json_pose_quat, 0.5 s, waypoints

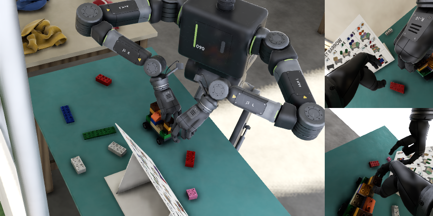R 329 -12 109, 0 0 -100, 41 91 0, 30, tips 14 23 124, 24 68 125, 6 68 124, -10 43 56, -22 41 51. L 403 84 152, 0 0 -100, -87 50 0, 45, tips 15 -17 124, 24 -77 126, 6 -76 126, -10 -40 66, -22 -40 59. Base. Camera 1445 511 1341, -65 -33 -69, -52 85 8
{"right": {"position": [0.329, -0.012, 0.109], "rotation": [0.001, 0.208, 0.978, 0.002], "gripper": 0.030, "thumb": [0.014, 0.023, 0.124], "index": [0.024, 0.068, 0.125], "middle": [0.006, 0.068, 0.124], "ring": [-0.010, 0.043, 0.056], "little": [-0.022, 0.041, 0.051]}, "left": {"position": [0.403, 0.084, 0.152], "rotation": [0.001, 0.502, -0.865, -0.002], "gripper": 0.045, "thumb": [0.015, -0.017, 0.124], "index": [0.024, -0.077, 0.126], "middle": [0.006, -0.076, 0.126], "ring": [-0.010, -0.040, 0.066], "little": [-0.022, -0.040, 0.059]}, "base": [0.000, 0.000, 0.000]}

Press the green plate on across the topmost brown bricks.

{"right": {"position": [0.329, -0.012, 0.130], "gripper": 0.043, "thumb": [0.015, 0.018, 0.124], "index": [0.024, 0.075, 0.125], "middle": [0.006, 0.076, 0.125], "ring": [-0.010, 0.040, 0.061], "little": [-0.021, 0.039, 0.056]}, "left": {"rotation": [0.001, 0.502, -0.865, -0.001], "thumb": [0.015, -0.017, 0.125], "middle": [0.006, -0.077, 0.126], "ring": [-0.010, -0.040, 0.065], "little": [-0.021, -0.039, 0.059]}}
